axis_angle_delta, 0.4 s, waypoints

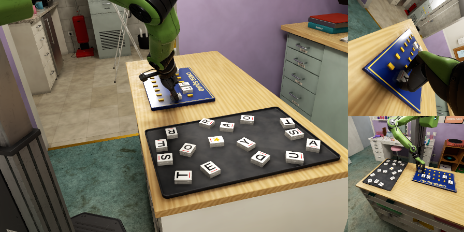R 319 -413 914, 20 -31 -93, 87 50 2, 18, tips 17 25 124, 15 69 126, 7 45 63, -10 44 56. Base. Camera -591 -707 1344, 83 28 -48, 28 -96 -7

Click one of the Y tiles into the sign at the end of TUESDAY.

position: 0.0 -0.1 0.4; rotation: 0.15 0.93 -0.32 0.9; gripper: 2.1; thumb: 0.0 -0.2 0.0; index: 0.0 0.3 0.0; middle: 0.0 0.0 0.3; ring: 0.0 -0.1 0.2
